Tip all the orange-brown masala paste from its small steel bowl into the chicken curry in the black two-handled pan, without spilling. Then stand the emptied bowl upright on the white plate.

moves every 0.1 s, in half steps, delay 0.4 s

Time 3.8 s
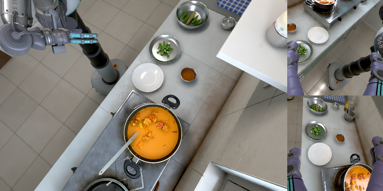C574 R452600323570554547570461440083t500450596i508549597m492549597e420566358 L473599447495555416402483495084t500550596i508451597m492451597e420583486

hold
R500502500 L500502500
R500508500e500510500 L500508500e500510500
R500518500e500520500 L500518500e500520500
R500526500e500528500 L500526500e500528500
R498534500e500534500 L498534500e500534500
R498542500e500540500 L498542500e498540500
R500548500e502542500 L500548500e498542502
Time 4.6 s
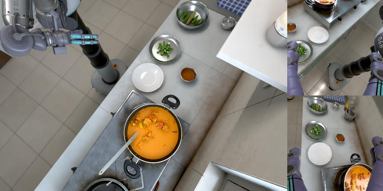C574 R452602323570554547570461440083t500450596i508549597m492549597e420568358 L473602447495555416402483495084t500550596i508451597m492451597e420586486

R500548500e502540498 L500548500e500542502
R500542500e500540500 L500542500e500540502
R500540500e500540500 L500538500e500540500
R500540500e500540500 L498540500e500540500
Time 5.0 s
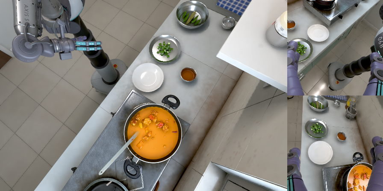C574 R452610323570554547570461440083t500450596i508549597m492549597e420575357 L473609447495555416402483495084t500550596i508451597m492451597e420592486

R500540500e500540500 L498542500e500540500
R498538500e500540500 L500538500e500540500
R498538500e500540500 L500538500e500540500
R500538500e500540500 L500538500e500540500
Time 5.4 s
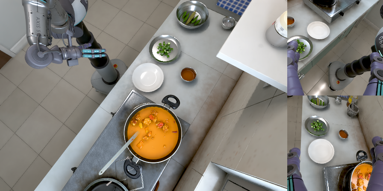C574 R452621323570554547570461440083t500450596i508549597m492549597e420586357 L473621447495555416402483495084t500550596i508451597m492451597e420603487

R500538500e500540500 L500536500e500540498
R500540500e500540500 L500540500e500540500
R500538500e500540500 L500540500e500540500
R500540500e500540500 L500540500e500540500
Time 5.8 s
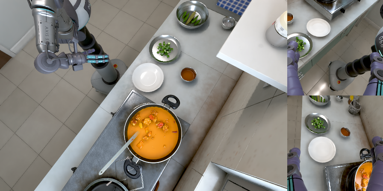C574 R452630323570554547570461440083t500450596i508549597m492549597e420595357 L473629447495555416402483495084t500550596i508451597m492451597e420612487

R500538500e500540500 L498538500e500540500
R498540500e500540500 L498538500e500540500
R498540500e500540500 L500540500e500540500
R500540500e500540500 L500540500e500540500
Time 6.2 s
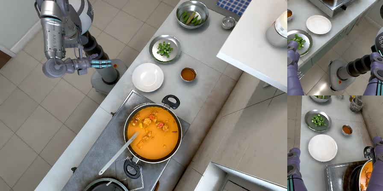C574 R452637323570554547570461440083t500450596i508549597m492549597e420601357 L473637447495555416402483495084t500550596i508451597m492451597e420619487

R500538500e500540500 L500540500e500540500
R500540500e500540500 L500540500e500540500
R500538500e500540500 L500538500e500540500
R500538500e500540500 L500538500e500540500
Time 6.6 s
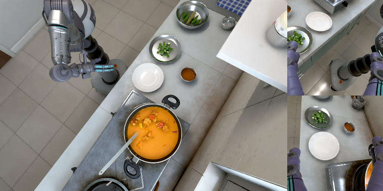C574 R452648323570554547570461440083t500450596i508549597m492549597e420613357 L473647447495555416402483495084t500550596i508451597m492451597e420630487

R500538500e500540500 L500538500e500540500
R500538500e500540500 L498538500e500540500
R498536500e498540500 L498536498e500538498
R498530500e496540503 L500528500e501538496
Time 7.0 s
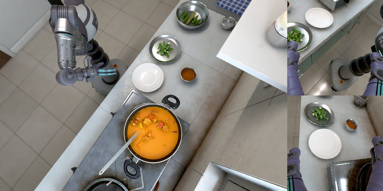C574 R452655323570554547570461440083t500450596i508549597m492549597e420619357 L473655447495555416402483495084t500550596i508451597m492451597e420637487

R500520500e498530500 L500520500e501528496
R500510500e500514500 L500512500e500514500
hold
hold
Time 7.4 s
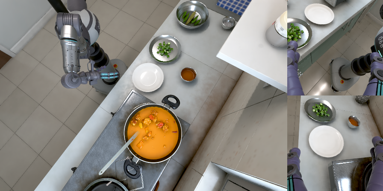C574 R452664323570554547570461440083t500450596i508549597m492549597e420630358 L473664447495555416402483495084t500550596i508451597m492451597e420648486

hold
hold
R516522499504508499500t500503500i500497500m500497500
R536546500510516500500t500506500i500494500m500494500
R553562503514524502500t500509500i500491500m500491500
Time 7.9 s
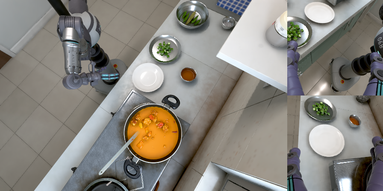C574 R452665323570554547570461440083t500450596i508549597m492549597e420632358 L473665447495555416402483495084t500550596i508451597m492451597e420649486

R562572505516530501500t500511500i500490500m500490500
R566574509518532501500t500510500i500489500m500489500
R567572511518532501500t500508500i500489500m500489500
R567568513518532501500t500506500i500489500m500489500
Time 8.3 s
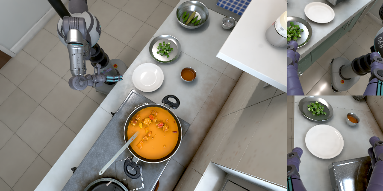C574 R458672323574552544565464433079t500454596i508545597m492545597e423633357 L473665447495555416402483495084t500550596i508451597m492451597e420649486

R568564517518532501500t500505500i500489500m500489500
R568560519518532499500t500505500i500496500m500496500
R568556519518532499500t500506500i500495500m500495500
R568550519518532501500t500508500
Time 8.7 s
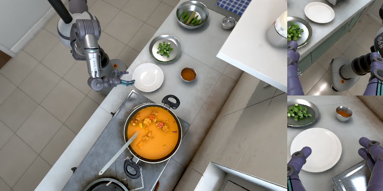C574 R475690325583546530544477413053t500466596i508531597m492531597e436639358 L473665447495555416402483495084t500550596i508451597m492451597e420649486

R568546519518532501500t500502500i500495499m500495499
R569542521518532501500t500517496i500483496m500483496
R569538521518532499500t500502500i500499500m500499500
R569534521518532499500t500501500e526532530
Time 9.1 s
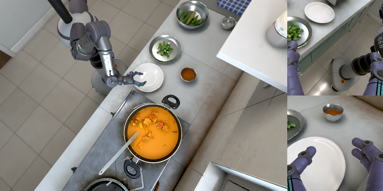C574 R488701328588543517524489404042t500471597i508525597m492525597e442644360 L473665447495555416402483495084t500550596i508451597m492451597e420649486

R568530519518534501500e524534532
R568526519518532501500e521532529
R568522519518532499500
R570518516518532499500
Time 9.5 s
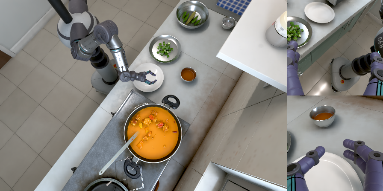C574 R504711333591542501500503400024t500481596i508516596m492516596e449650365 L473665447495555416402483495084t500550596i508451597m492451597e420649486

R569514514518532501500
R569508512518532501500
R568504508518532499500
R560502506516528499500
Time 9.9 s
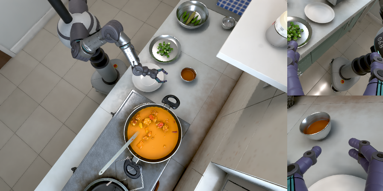C574 R521717337588544483472519406033t500477596i508522597m492522597e455660372 L473665447495555416402483495084t500550596i508451597m492451597e420649486

R547500504512522500500
R525498502508512501500
R506498501
hold
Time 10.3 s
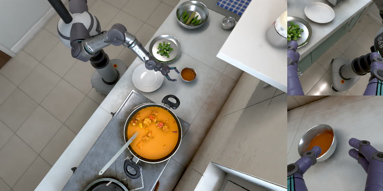C574 R535719339583547471454530417034t500477596i508522597m492522597e458666373 L473665447495555416402483495084t500550596i508451597m492451597e420649486

R500500500
hold
R502500500t500502500i500498500m500498500
R508510497t500505500i500495500m500495500
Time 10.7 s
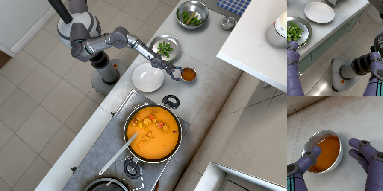C574 R539719339581549467447534422034t500477596i508522597m492522597e460671372 L473665447495555416402483495084t500550596i508451597m492451597e420649486

R515522493500502502500t500505500
R523532492503504504500t500506500i500494500m500494500
R523538494503504504500t500506500i500494500m500494500
R518538497t500506500i500494500m500494500
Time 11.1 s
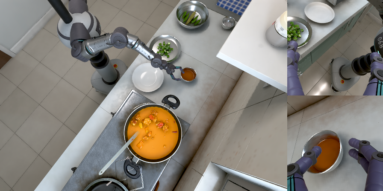C574 R540719339581549467447534422032t500478596i508521597m492521597e460671372 L473665447495555416402483495084t500550596i508451597m492451597e420649486

R514532500t500506500i500494500m500494500
R508524501t500506500i500494500m500494500
R504516499t500506500i500494500m500494500
R502508500t500506500i500494500m500494500
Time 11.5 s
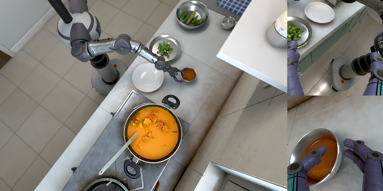C574 R544727337579551466445534424019t500485596i508515597m492515597e462680368 L473665447495555416402483495084t500550596i508451597m492451597e420649486

Rt500506500i500494500m500494500
Rt500506500i500494500m500499500
Rt500514491i500489494m500488493
Rt500526478i500479485m500477484
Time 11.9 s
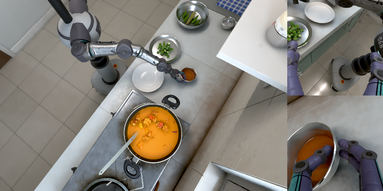C574 R546732337579551466445534424006t500492596i508508597m492508597e463688367 L473665447495555416402483495084t500550596i508451597m492451597e420649486

Rt500531465i500472476m500470476
Rt500530467i500474479m500471478
Ri500474479m500471478
Rt500529469
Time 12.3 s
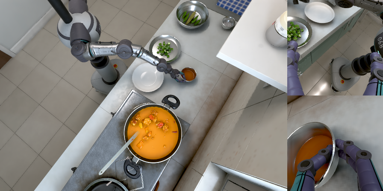C574 R546732337579551466445534424000t500495596i508504597m492506597e463688366 L473665447495555416402483495084t500550596i508451597m492451597e420649486

hold
hold
hold
R500496500
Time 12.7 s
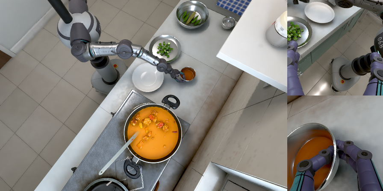C574 R546732337579551466445534424000t500497595i508503596m492506596e463688366 L473665447495555416402483495084t500550596i508451597m492451597e420649486

hold
hold
hold
R498484500502502500500
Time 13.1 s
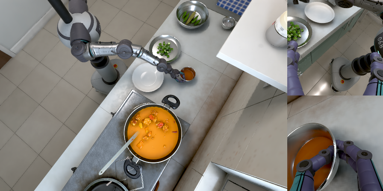C574 R546732337579551466445534424000t500497595i508503596m492506596e463688366 L473665447495555416402483495084t500550596i508451597m492451597e420649486

R496466499
R493444497
R489426494
R482410491500508502500
R478398488500516502500
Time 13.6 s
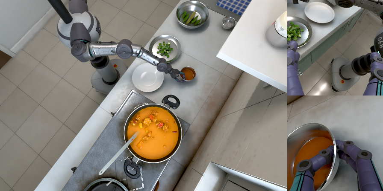C574 R546730337579551465444534424000t500497595i508503596m492506596e463687367 L473665447495555416402483495084t500550596i508451597m492451597e420649486

R472398477500518500500
R466402465498520502500
R460410454498520502500m500470477
R452420447498520500500
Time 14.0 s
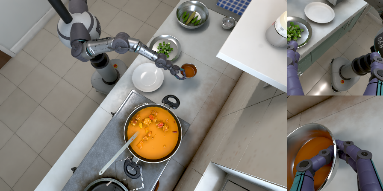C574 R544715336577552463442534426000t500497595i508503596m492506596e461673368 L473665447495555416402483495084t500550596i508451597m492451597e420649486

R447430438498520500500
R444438433500518500500
R441448427500518500500
R438458424500518500500
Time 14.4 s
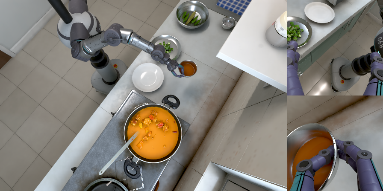C574 R535691327570552451430533436000t500497595i508503596m492506596e453657368 L473665447495555416402483495084t500550596i508451597m492451597e420649486

R437466420500518500500
R435472418500516500500
R435480416500516500500
R434488414500516500500
